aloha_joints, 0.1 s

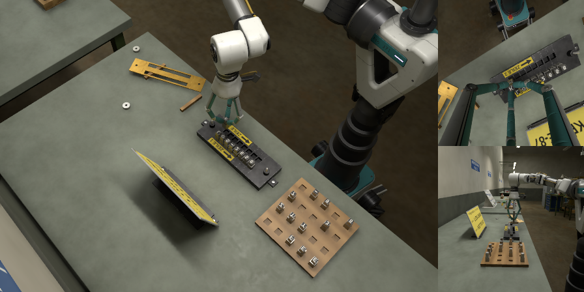R joints 116 55 -103 131 103 -86 35, 466 -186 87, 0 0 -100, 77 64 0, 11, tips 0 -12 199, 10 6 199, -11 6 199. Torso joints 307. Base. Camera 878 383 1090, -29 -43 -85, -83 56 0
[2.020, 0.952, -1.793, 2.288, 1.792, -1.500, 0.610, 0.06, 0.000, -0.012, 0.199, 0.010, 0.006, 0.199, -0.011, 0.006, 0.199, 0.307, 0.000, 0.000, 0.000]

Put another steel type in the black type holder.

[2.007, 0.952, -1.800, 2.292, 1.774, -1.492, 0.615, 0.00, 0.000, -0.006, 0.197, 0.003, 0.001, 0.196, -0.002, 0.000, 0.197, 0.307, 0.000, 0.000, 0.000]
